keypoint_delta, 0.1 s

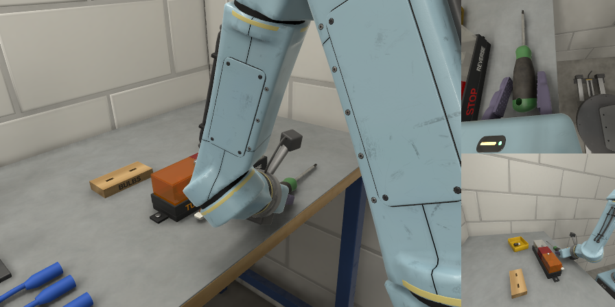R 75 334 533, 49 53 69, 81 1 -59, 43. Camera 352, -2 42 91, 100 5 0

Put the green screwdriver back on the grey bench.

R497483492500500499500500499
